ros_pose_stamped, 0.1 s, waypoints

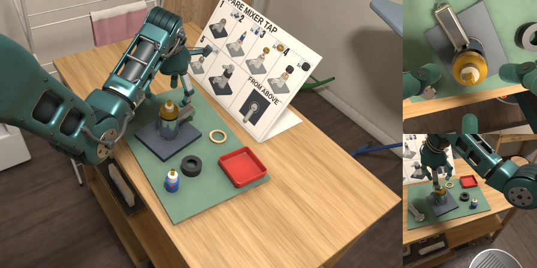R 547 121 176, 0 -1 -100, -89 -46 0, 69, tips 0 -42 152, 37 21 152, -37 21 152. Base. Camera 24 -325 778, 57 36 -73, 62 -78 9
pose: {position: {x: 0.5473, y: 0.1212, z: 0.1760}, orientation: {x: 0.854, y: -0.521, z: 0.002, w: 0.002}}
gripper: {position: 0.0685}
thumb: {thumb_x: 0.0000, thumb_y: -0.0425, thumb_z: 0.1521}
index: {index_x: 0.0369, index_y: 0.0213, index_z: 0.1520}
middle: {middle_x: -0.0369, middle_y: 0.0213, middle_z: 0.1519}
base: {forward: 0.0000, left: 0.0000, turn_left: 0.000}

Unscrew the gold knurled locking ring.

pose: {position: {x: 0.5475, y: 0.1213, z: 0.1718}, orientation: {x: 0.852, y: -0.523, z: 0.001, w: 0.001}}
gripper: {position: 0.0675}
thumb: {thumb_x: 0.0000, thumb_y: -0.0406, thumb_z: 0.1521}
index: {index_x: 0.0351, index_y: 0.0202, index_z: 0.1520}
middle: {middle_x: -0.0349, middle_y: 0.0203, middle_z: 0.1519}
base: {forward: 0.0009, left: 0.0000, turn_left: 0.001}
